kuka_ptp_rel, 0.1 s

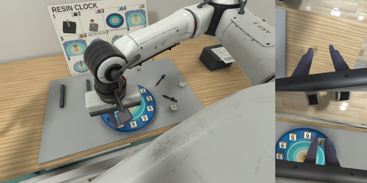R joints 91 32 -95 125 -92 86 -71, 327 -90 57, 0 0 -100, 27 96 0, 19. L joints 110 52 -110 89 -78 86 -142, 505 316 127, 1 0 -100, -5 100 0, 50. Torso joints 362. Base. Head -32 52. Camera 134 -40 474, 52 -33 -79, -53 -85 0

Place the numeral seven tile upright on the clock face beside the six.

R: PTP_REL {A1 -0.28, A2 0.05, A3 -0.21, A4 -0.06, A5 -0.39, A6 -0.16, A7 -0.08}
R: GRIP(9.1)
